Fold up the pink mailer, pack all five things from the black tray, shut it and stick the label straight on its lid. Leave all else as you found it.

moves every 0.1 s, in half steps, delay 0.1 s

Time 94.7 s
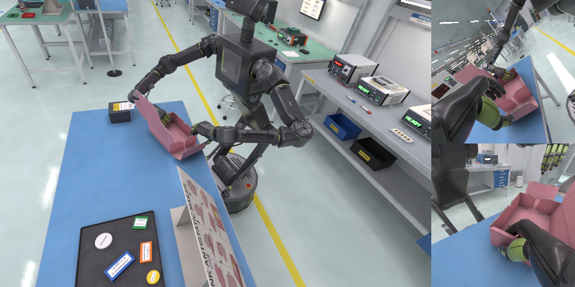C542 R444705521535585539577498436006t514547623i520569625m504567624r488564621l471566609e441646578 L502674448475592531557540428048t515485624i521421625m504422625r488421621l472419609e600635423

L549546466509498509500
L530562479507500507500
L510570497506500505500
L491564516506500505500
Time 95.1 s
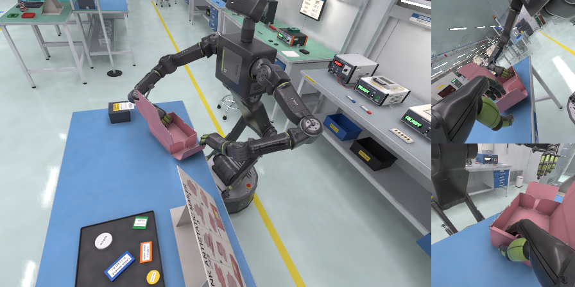C542 R444705521535585539577498436006t514547623i520569625m504567624r488564621l471566609e441646578 L510685442469588537555548432048t515485624i521421625m504422625r488421621l472419609e604638426

L481552526506500505500e480544510
L476534530506500505500
L474518533506500505500
L473510535509500509500
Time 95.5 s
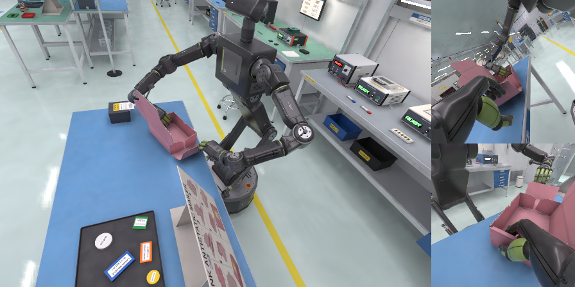C542 R444705521535585539577498436006t514547623i520569625m504567624r488564621l471566609e441646578 L505695447466584542553554435048t515485624i521421625m504422625r488421621l472419609e600647428

L474510536513500512500
L474508536515500513500m499500500
L473502537515500513500
L472496536511500508500
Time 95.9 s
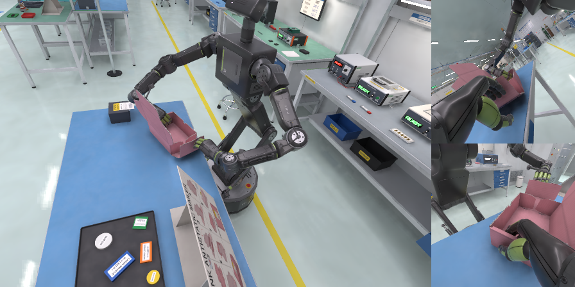C542 R444705521535585539577498436006t514547623i520569625m504567624r488564621l471566609e441646578 L499697455459576550548565441048t515485624i521421625m504422625r488421621l472419609e596656432

L472492536508500506500
L470488538
L469488539e484506498
L469486539
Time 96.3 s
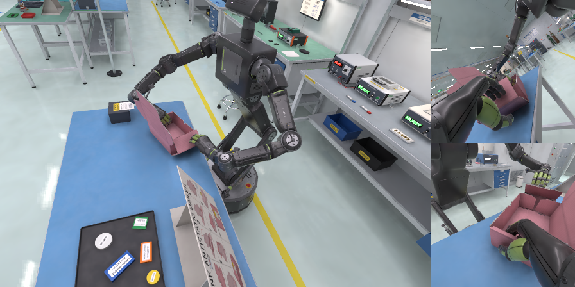C542 R444705521535585540577498436006t514547623i520569625m504567624r488564621l471566609e441646577 L493695462456572554545570444048t515485624i521422625m504422625r488421621l472419609e593660434

L469484539m501499500
L468484541
L468488541m501498501
L470492538m500499501
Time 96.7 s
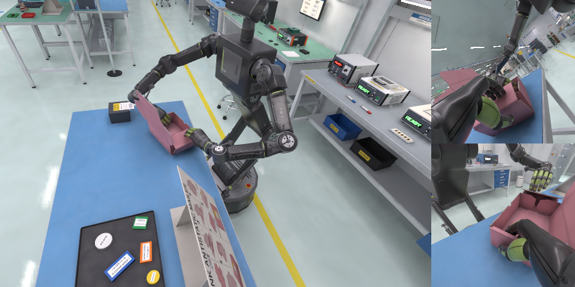C542 R444705521535585540577498436006t514547623i520569625m504567624r488564621l471566609e441646577 L487692471456572554545570444048t515485624i521421625m504422625r488421621l472419609e588662434

L475496531498500499500
L482500524489500492500t500499500
L487504518480500483500t500498500
L491506513475500480500
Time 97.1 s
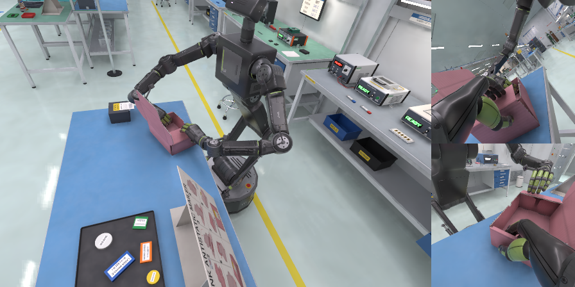C542 R444705521535585540577498436006t514547623i520569625m504567624r488564621l471566609e441646577 L482692476459577550548564440050t515486624i521421625m504420626r488421621l472419609e583660432

L492506511472500477500m500502500e471458465
L493508510470500476500
L491510509472498477500
L494512508472498477500
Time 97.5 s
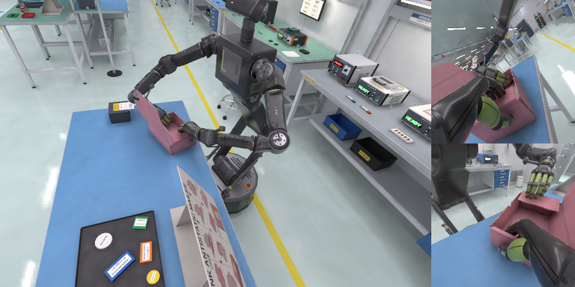C542 R444705521535585540577498436006t514547623i520569625m504567624r488564621l471566609e441646577 L481694478474591532557542429048t515484624i521421625m504421626r488421621l472419609e576653426

L494514508470500476500m499501500
L494518508472500477500
L494520508475500480500
L497522508477500481500
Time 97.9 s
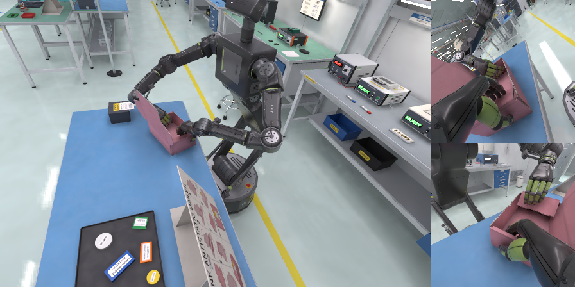C542 R444705521535585540577498436006t514547623i520569625m504567624r488564621l471566609e441646577 L480698478489599512562516423048t515484624i521421625m503421626r488421621l472419609e566650424

L496520505478498482500
L498512503487498488500m500501499
hold
L502500501m501501500
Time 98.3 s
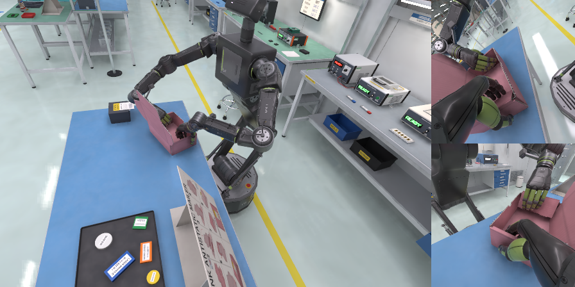C542 R444705521535585539577498436006t514547623i520569625m504567624r488564621l471566609e441646578 L480702478500600500563500423048t515484624i521421625m503422625r488421621l472419609e561651425

Li500501500
L502500501503502500500t500495500i501500500m501500500r500505500l500505500
L503498500513502492500i501500500
L504496495524504483500t500495500i500500499r500505500l500505500
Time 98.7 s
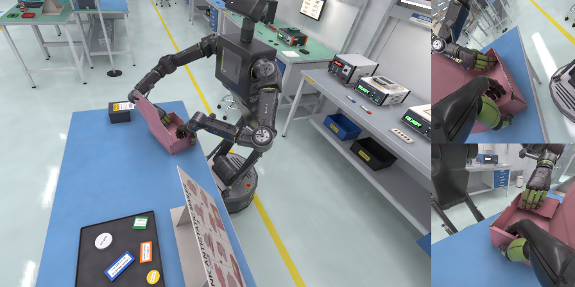C542 R444705521535585539577498436006t514547623i520569625m504567624r488564621l471566609e441646578 L481702478501600502563501422046t515482624i521421625m504421625r488423622l472422609e561651425

L505494494528506481500t500496500i499500500r499500500l500505500
L505494496531504481500t500496500r500501500l500505500
L505496496531504481500t500496500r500501500l500505500
L505496496531504481500t500496500r501501500l500505500
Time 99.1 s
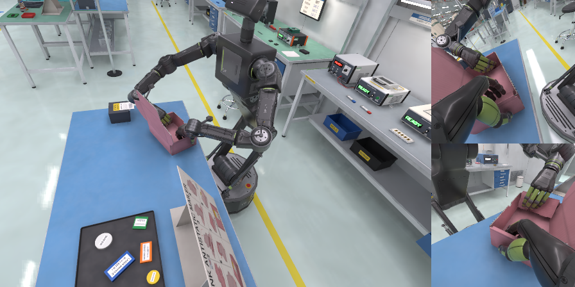C542 R444705521535585539577498436006t514547623i520569625m504567624r488564621l471566609e441646578 L482701478515596524561510421041t515477625i521421625m504421625r487423622l472428609e558652426

L505496496531502481500t500496500l501500500
L505498496530502482500t500496500l501500500e483508510
L505500496518500488500t500496500
L505500496t500496500l500501500
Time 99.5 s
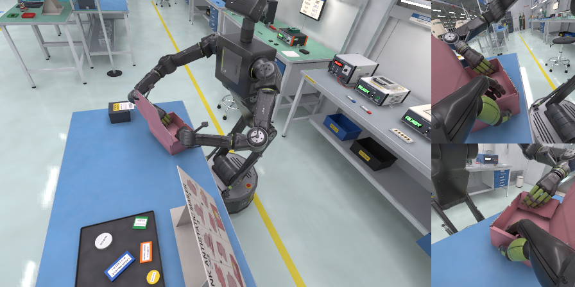C542 R444705521535585539577498436006t514547623i520569625m504567624r488564621l471566609e441646578 L483700477528586544561519423036t516472625i521421625m504421625r488424622l472427609e555654428

L507500497t499496500l500501500
L505502496l501500500
L505504496t500497500
L505506496t500496500
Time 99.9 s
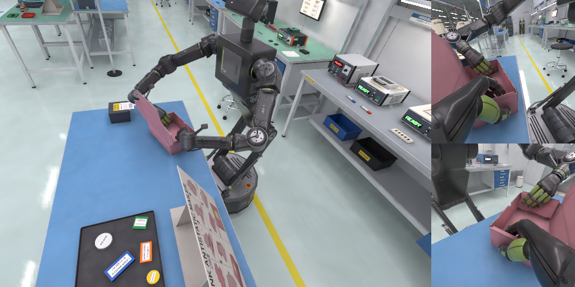C542 R444705521535585539577498436006t514547623i520569625m504567624r488564621l471566609e441646578 L484700476529585544561519423032t515468625i521421625m504421625r488423622l472425609e556654428

L504506498l501500500
L503506500t500496500r500501500
L502506501500500497500t500497500r500501500l499500500
L500508500t500496500r500501500l499500500
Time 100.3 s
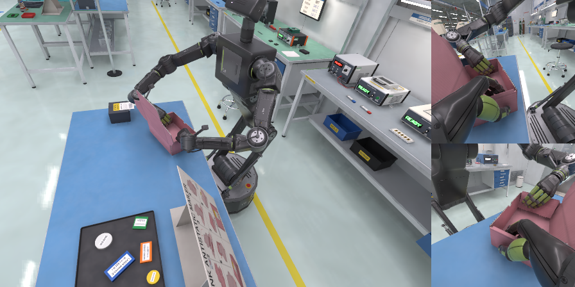C542 R444705521535585539577498436006t514547623i520569625m504567624r488564621l471566609e441646578 L485701476529585544561520423028t515464625i521421625m504421625r488422622l473423609e556654428

Lt500496500r500501500
Lt501489496i500507500m500503500l500501500
L502502501t503477489i500514498m500507499r500504499l500502500
Lt504467482i500519496m500510498r500505499l500503500
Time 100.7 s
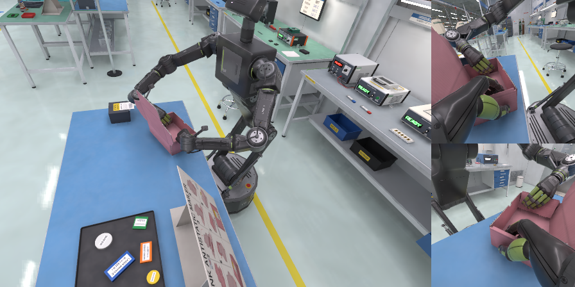C542 R444705521535585539577498436006t514547623i520569625m504567624r488564621l471566609e441646578 L485702476529585544561519423023t516461624i521424626m504422625r488421622l473422609e556655428

Lt504470483r500506499
Lt503470484i500516496m500509498l500503500
Lr500505499l500503500
Lt503472485m500508498l500503500
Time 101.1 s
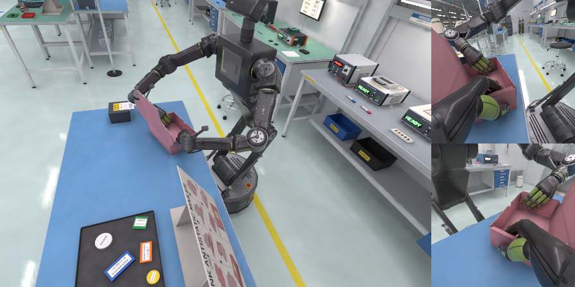C542 R444705521535585540577498436006t514547623i520569625m504567624r488564621l471566609e441646578 L485702475529585543561518423016t516457623i521427625m504425625r488424621l473425609e556654428

R505516514
Lr500504500l500503500
Ll501502500
Lt502472485
